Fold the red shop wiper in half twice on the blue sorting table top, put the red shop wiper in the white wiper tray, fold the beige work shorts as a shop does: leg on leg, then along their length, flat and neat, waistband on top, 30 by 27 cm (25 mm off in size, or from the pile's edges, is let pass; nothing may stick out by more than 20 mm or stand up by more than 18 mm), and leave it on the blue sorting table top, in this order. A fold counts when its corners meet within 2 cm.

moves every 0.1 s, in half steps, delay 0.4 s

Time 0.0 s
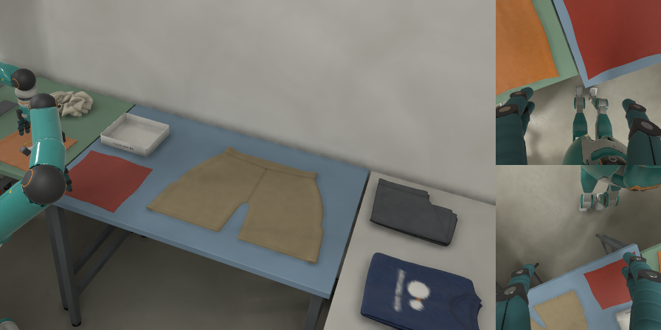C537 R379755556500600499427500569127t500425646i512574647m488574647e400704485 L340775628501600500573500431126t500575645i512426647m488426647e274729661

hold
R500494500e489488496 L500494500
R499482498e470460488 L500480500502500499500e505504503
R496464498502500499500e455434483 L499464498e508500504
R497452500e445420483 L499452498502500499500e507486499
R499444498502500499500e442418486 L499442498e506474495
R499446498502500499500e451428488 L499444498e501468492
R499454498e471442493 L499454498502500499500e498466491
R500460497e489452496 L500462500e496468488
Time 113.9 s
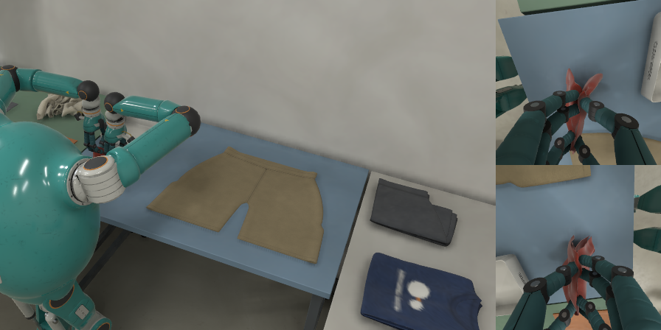C537 R408788631494600507452503412000t500492646i512509646m488506648e472717585 L390788643509600498548497588000t500511644i512493645m488497646e313735662

R504494533504496499500 L503496529504494499500
R506498532504496499500 L502498527504494499500
R506500532504494499500 L502500527504496499500
R505500530504494499500 L503500529504496499500
R505500530504496499500 L505500528504496499500t500490496
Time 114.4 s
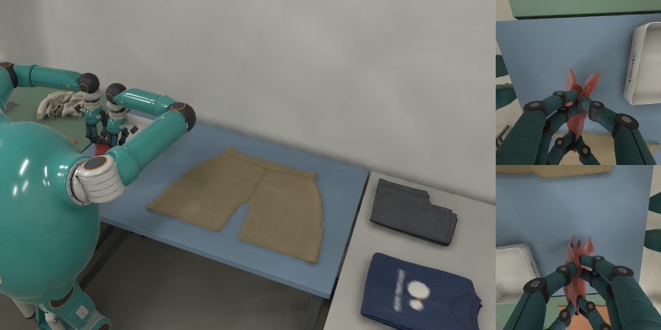C537 R409785641495599509457506410000t500492646i512509646m488506648e468717588 L391785652510599502542493590000t500511644i512493645m488497646e311733662

R507500528504496499500 L506500526504496499500
R506502526504496499500 L505500524504496499500
R508502525504496499500 L504500522504496499500m500509496
R507500523 L504502520502496499500
R505500519502498499500 L505502517502496499500
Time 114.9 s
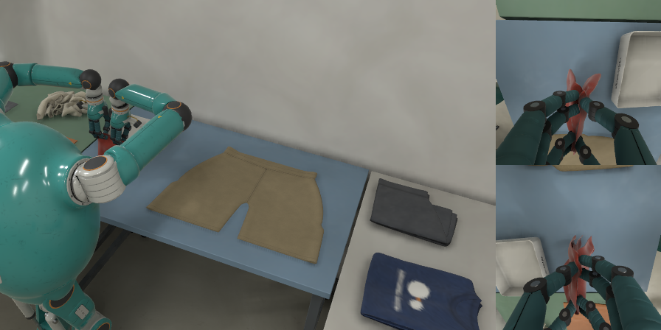C537 R410785650496599512462509408000t500492646i512509646m488506648e464718590 L392785660511599506539490592000t500511644i512493645m488497646e311733662

R505500517504498499500 L504500516
R504500516504498499500 L503500514502498499500
R503500514502498499500 L503500512
R504500509 L502500510502498499500
R503500507500498500500 L503500507
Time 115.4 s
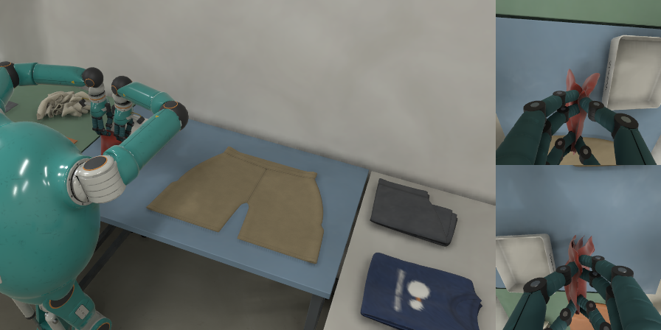C537 R412785656497599514464512407000t500492646i512509646m488506648e462718592 L393785666512599509535488593000t500511644i512493645m488497646e311733662

hold
hold
hold
hold
hold
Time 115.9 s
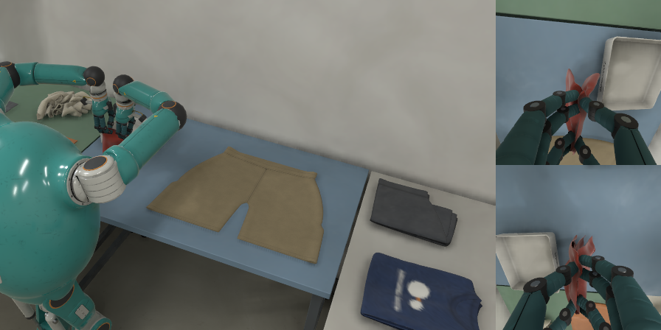C537 R412785659497599515466513407000t500492646i512509646m488506648e461719592 L394785668512599510534487593000t500511644i512493645m488497646e312733662

hold
hold
hold
hold
hold
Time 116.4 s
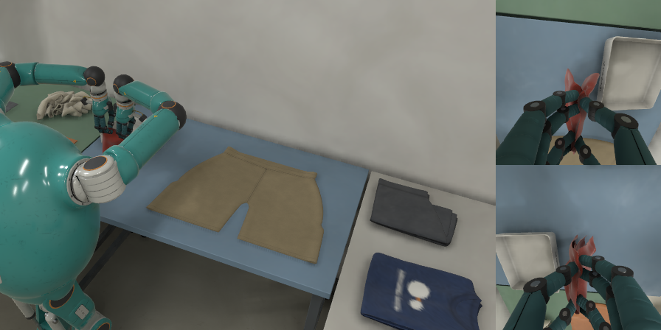C537 R412785659497599515466513407000t500492646i512509646m488506648e461719592 L394785668512599510534487593000t500511644i512493645m488497646e312733662

hold
hold
hold
hold
R500500500502500499500 L500500500502500499500
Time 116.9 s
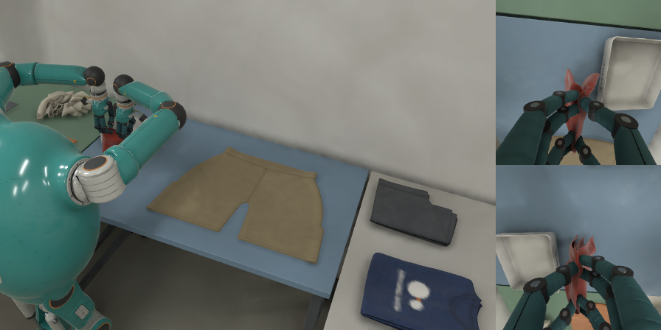C537 R412785659497599515466513407000t500492646i512509646m488506648e461719592 L394785668512599510534487593000t500511644i512493645m488497646e312733662

R500500500506500498500 L500500500506500498500
R499500498507500497500 L497502499507500497500
R499502496507500497500 L497502499507500495500
R499504498511500496500 L499504496509500494500
R499506496513500495500 L499506496513500495500
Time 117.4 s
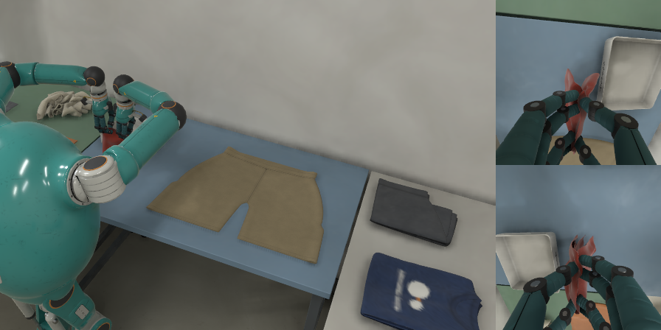C537 R412785659497599516466514407000t500492646i512509646m488506648e461719592 L394785668513599511534485593000t500511644i512493645m488497646e312733662

R498506494513500495500 L498508494515500494500e489496500
R497508493515500494500e509488494 L497508493515500494500
R496510491517500493500 L496508491515500494500
R496508491517500493500 L494510490515500494500
R496514489513500495500 L496514489513500495500
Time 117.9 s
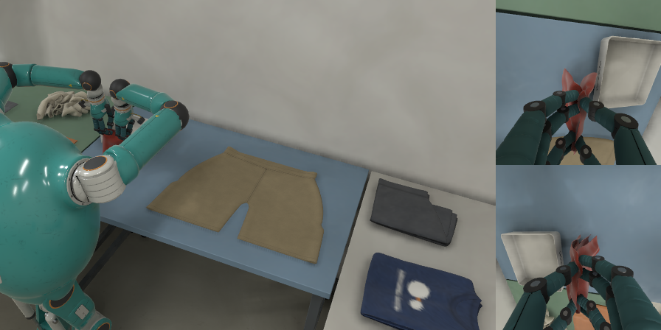C537 R412786658501597526467525409000t500492646i512508646m488506648e464718591 L393786667517596521533475591000t500511644i512493645m488497646e309733661

R495516487512500497500 L495516487513500495500
R493518483512500497500 L493518481511500496500
R492520480511500496500 L492520480509500496500
R492520480509500496500 L492520480507500497500
R494520479506500498500 L492520480506500498500
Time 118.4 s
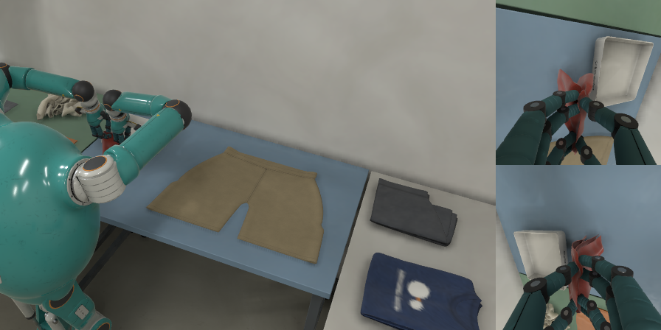C537 R411789656506592540468539414000t500492646i512508646m488506648e466716589 L392789665522592534532461586000t500511644i512493645m488497646e306735661

R494518479 L492518480504500499500
R492518480 L492518480
R492518480 L492516480
R493516481 L492516480
R493514481 L493514481
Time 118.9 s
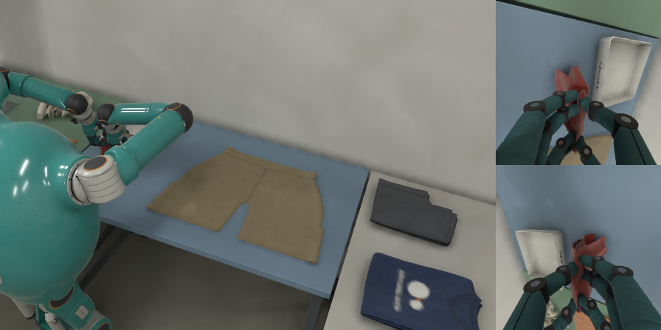C537 R409794650508588547469547417000t500492646i512508646m488506648e467719589 L390794660525588541530453583000t500511644i512493645m488497646e305740660

R493512483e496500501 L493512483
R494510485 L497510486
R495508487 L495510487
R498510490 L496508489
R498506494 L498504494
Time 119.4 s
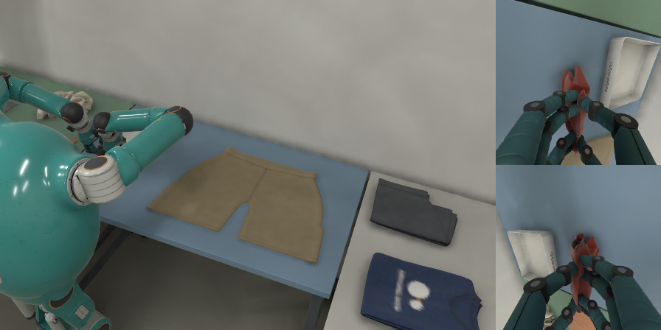C537 R407799645508588547469547417000t500492646i512508646m488506648e466721590 L388798654525588541530453583000t500511644i512493645m488497646e305743660

R499502496 L499502498
hold
hold
R499498498 L499498496
R498496494498500501500 L497496493498500501500
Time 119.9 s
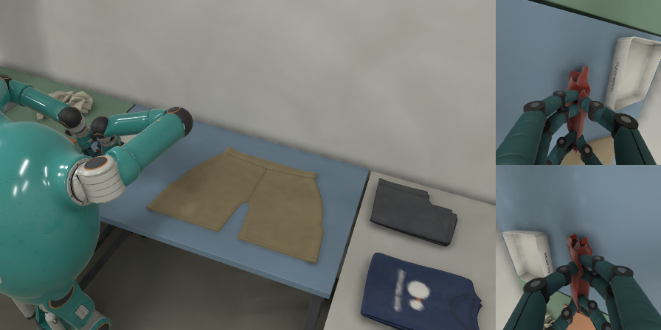C537 R406801642508588547469547417000t500492646i512508646m488506648e466722590 L388800652525588541530453583000t500511644i512493645m488497646e306745659

R497494488496500501500 L496494489496500501500
R495492483496500501500 L492492486496500501500
R495492481496500501500 L491492482494500502500
R492492480494500500500 L492492480494500502500
R492494480493500503500 L491494478494500502500e503490503
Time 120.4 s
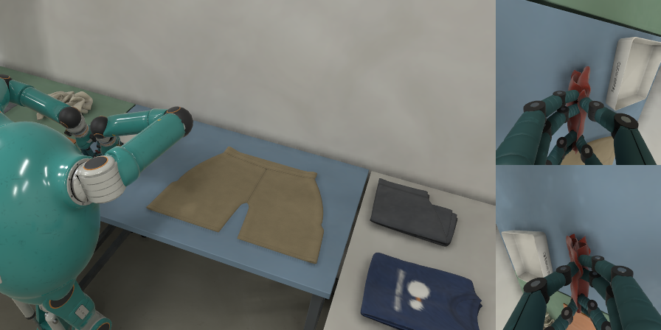C537 R406800641507589546469546417000t500492646i512508646m488506648e467722589 L387800650524589540531454583000t500511644i512493645m488497646e306745659

R493498477493500503500 L491498478493500503500
R493500477493500503500 L492500480493500503500
R491500478491500504500 L492498480493500503500
R492500480491500504500 L491500478491500504500
R494500479491500504500 L491500478491500504500
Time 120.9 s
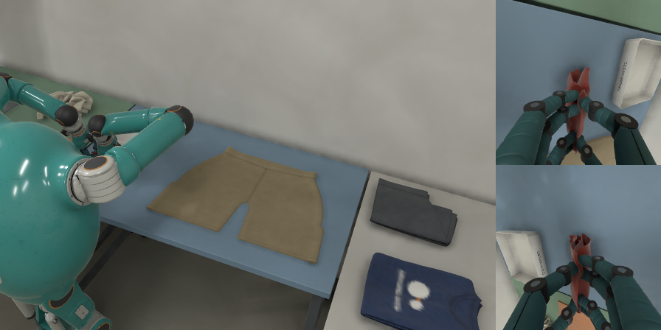C537 R403798635506591541469541414000t500492646i512508646m488506648e467720589 L385798644522591535531460586000t500511644i512493645m488497646e306743660

R494502479493500503500 L492502480491500504500
R493502481494500500500e496494501 L493502481493500503500
R494502485494500500500e496494501 L495502487494500502500
R496500491496500501500e500498500 L494500491496500501500
Re502500499
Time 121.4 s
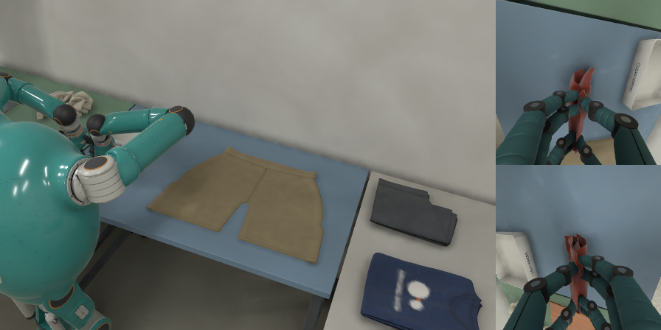C537 R401798629503594534468533411000t500492646i512508646m488506648e468721588 L382798638520594527533468589000t500511644i512493645m488497646e306743660

L499500498
hold
hold
hold
R501494502 L501494502
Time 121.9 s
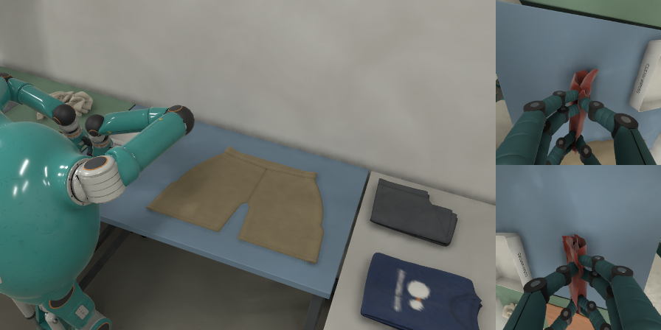C537 R400798626502595531467530410000t500492646i512508646m488506648e467720589 L382798636519595525533470590000t500511644i512493645m488497646e306743660

R501488504 L500488504
R500480506498502501500 L501480508
R501476508 L502476510501500502500
R503472512 L501472513
R501470514 L502468516
R503468518 L502468521
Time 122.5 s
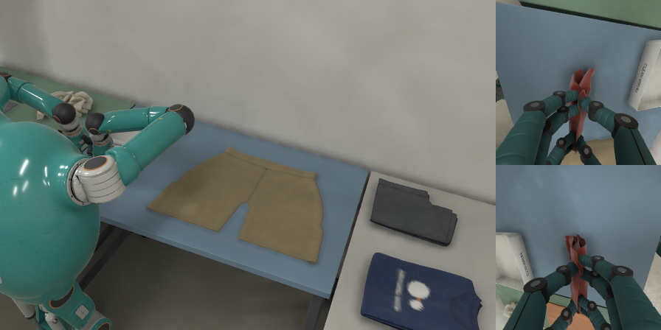C537 R400796627502595530467529410000t500493646i512508646m488506648e467718588 L382796636519595524533470590000t500511644i512493645m488497646e306742660

R503466525 L503468525
R506468532502500499500 L504468533502500499500
R506470538506500498500 L506470538506500498500
R506470543507500497500 L507472545507500497500
R508472548507500497500 L508472548507500497500
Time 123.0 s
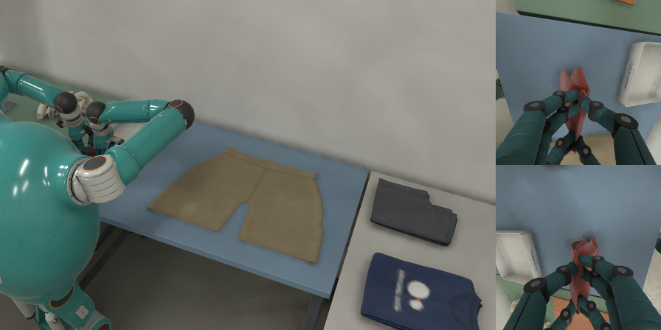C537 R401788632502595530467529410000t500493646i512508646m488506648e467714588 L382787641518595525533471590000t500511644i512493645m488497646e305736660

R510474552507500497500 L510474552507500497500
R509478555507500497500e485488506 L509478557507500497500e490480497
R509482557507500497500e484490508 L509482557507500497500
R509484557507500497500 L509486557507500497500
R510490554507500497500 L509490557507500497500
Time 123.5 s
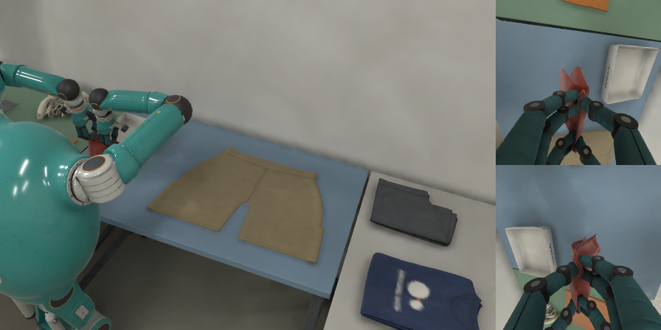C537 R403779646504593536467535412000t500493646i512508646m488506648e465711589 L385779656521593531532464588000t500511644i512493645m488497646e302731660

R510492554509500496500 L510492554509500496500
R510496554509500496500 L510496554509500496500
R509498555509500496500 L509498555509500496500
R509498557511500496500 L509498557509500496500
R511498556511500496500 L509498557509500496500
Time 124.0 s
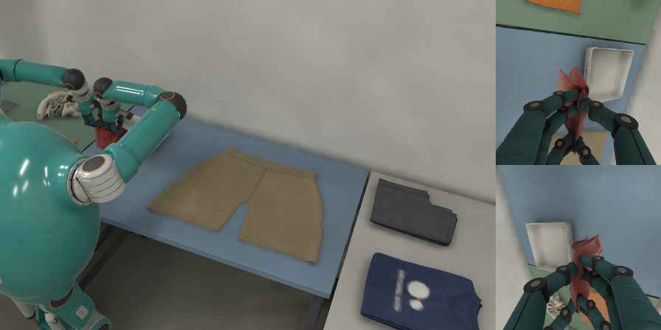C537 R406776660507591542468542415000t500492646i512508646m488506648e460710591 L387776670523590537531458585000t500511644i512493645m488497646e300728660

R513498555511500496500 L512498553511500496500
R512500553509500496500 L512500553511500496500
R516502556510500498500 L513504555509500496500e509502501
R516504558510500498500 L516506558509500496500e512502502
R518510557509500496500 L519510559509500496500
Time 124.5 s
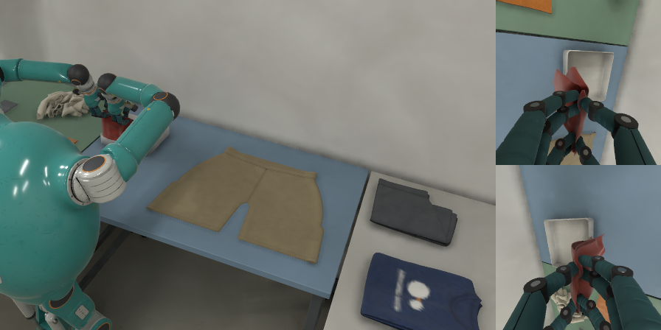C537 R408775676510586550470550419000t500492646i512508646m488506648e455713595 L390775686526586544530449581000t500511644i512493645m488497646e300730660

R519520555507500497500 L519520555507500497500
R513524540507500497500 L513524540507500497500
R508524520506500498500 L508524520506500498500
R503526507504500499500 L503526507
R501530502 L501528502
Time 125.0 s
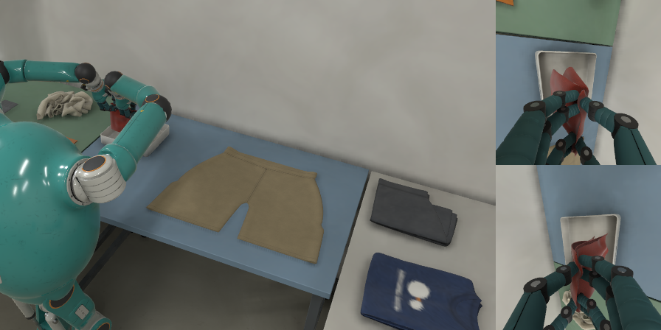C537 R413778692512582556471557423000t500492646i512508646m488506648e447719598 L394778701528581551529442577000t500511644i512493645m488497646e304732660

R499532498 L499532498
R499528498 L499530498
R499522498 L499524496
R499518498 L499518498t500490496
R499510498 L499508498
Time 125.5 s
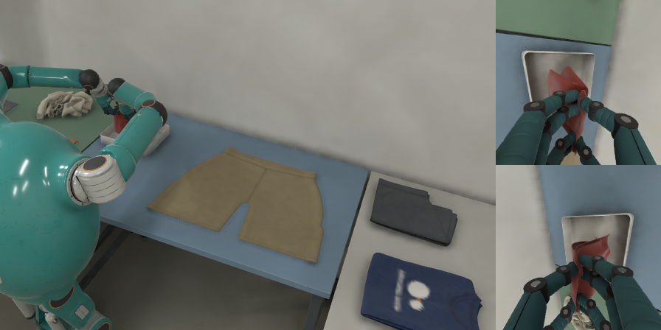C537 R414786695513580558472559425000t500493646i512508646m488506648e446724599 L395785704528580553528440575000t500511644i512493645m488497646e305737660

L500502500
hold
L500500500i500507497
hold
hold
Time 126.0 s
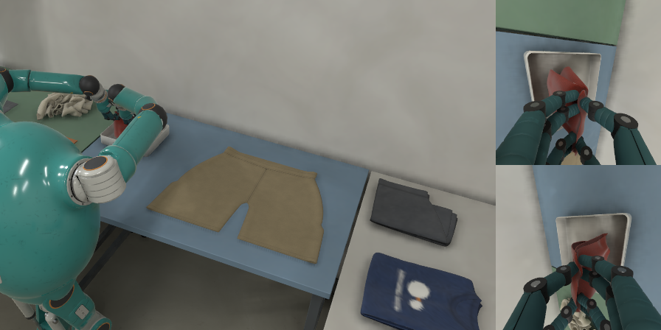C537 R414790694513580559472560425000t500493646i512508646m488506648e446726599 L395789704529580553528440575000t500511644i512493645m488497646e305739660

Lt500489495
hold
hold
hold
hold
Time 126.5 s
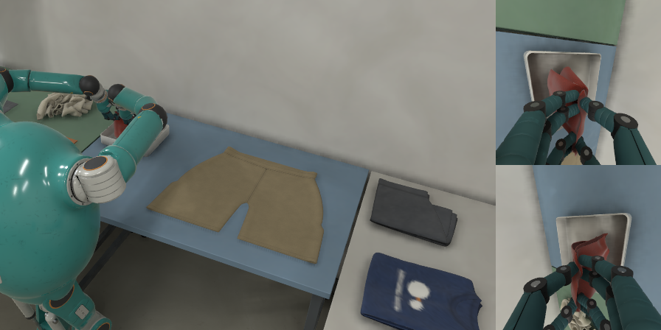C537 R414790694513580559472560425000t500493646i512508646m488506648e446726599 L395789704529580553528440575000t500510644i512493645m488497646e305739660

hold
hold
hold
hold
hold
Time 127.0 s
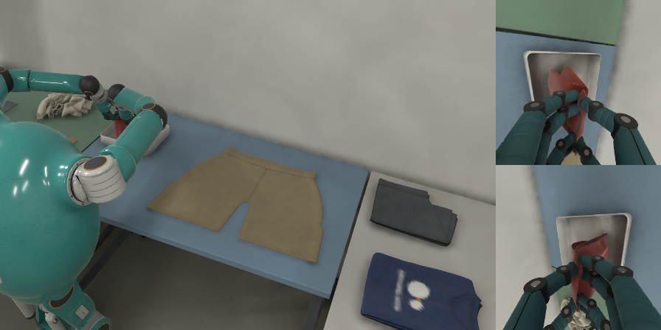C537 R414790694513580559472560425000t500493646i512508646m488506648e446726599 L395789704529580553528440575000t500510644i512493645m488497646e305739660

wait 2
R499500498 L499500496
R498500494 L497500493
R496500491502500499500 L496500491502500499500
R495500487 L495500487
R495500483 L493502483
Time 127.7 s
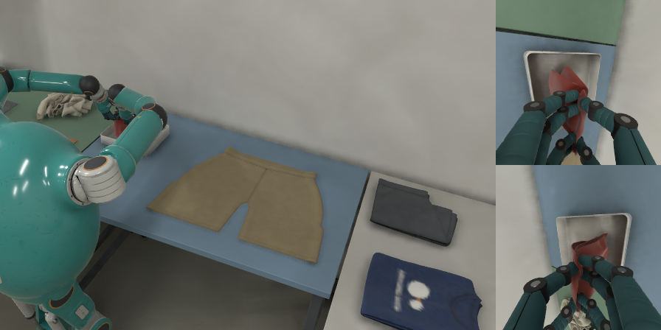C537 R414790694513580559472559425000t500493646i512508646m488506648e446726599 L395789704529580553528440575000t500510644i512493645m488497646e305739660

R495502481502498499500 L493502481
R492502480 L491504478502500499500
R491502476502500499500 L489504477
R490502474 L488504475
R490504474502500499500e509488496 L489504472502500499500
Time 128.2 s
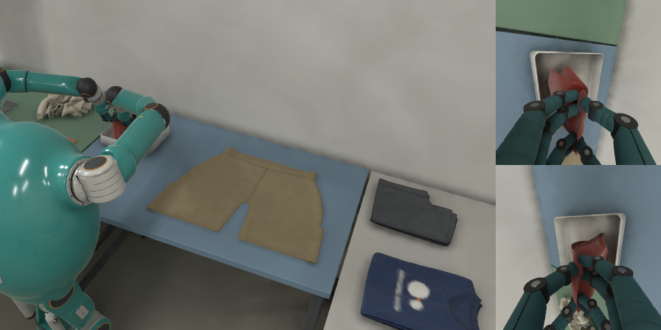C537 R412790690513579560473561425000t500493646i512508646m488506648e449725598 L394789700529579554528439575000t500510644i512493645m488497646e302739660

R490506474502500499500 L489506472e488496498
R489506472502500499500 L489506472502500499500
R490506469502500499500 L489506472
R491506471502500499500 L488508470502500499500
R490510474502500499500 L489508472
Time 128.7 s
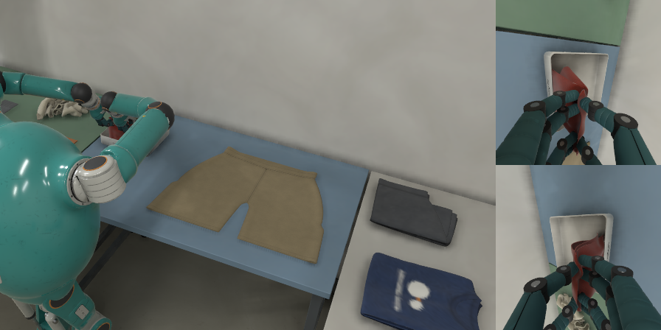C537 R409791682513578562473563427000t500493646i512508646m488506648e452723597 L390791692530578555527438573000t500510644i512493645m488497646e299739659

R490512474502500499500 L490512474502498499500
R491514476504500499500 L491514476504498499500
R492516475506500498500 L492516475506500498500
R491520478506500498500 L491518478506500498500
R492522480504500499500 L492520480506500498500
